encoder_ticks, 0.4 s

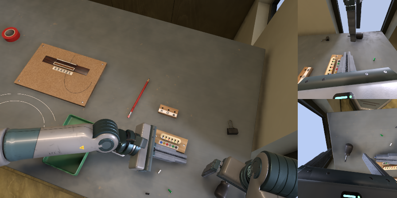R joints 42 7 -15 77 16 -116 14, 690 -214 40, 0 0 -100, 0 100 0, 128. L joints 48 23 -71 77 -93 28 -41, 696 -66 16, 32 -80 -50, -93 -37 0, 4. Torso joints 766. Camera 521 -29 716, 39 20 -90, 51 -86 3
2520,2125,1882,2924,2233,731,2207,128,2590,2310,1244,2929,989,2361,1587,4,766

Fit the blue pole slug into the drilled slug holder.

2520,2125,1882,2924,2233,731,2207,128,2610,2315,1226,2947,944,2375,1653,5,766
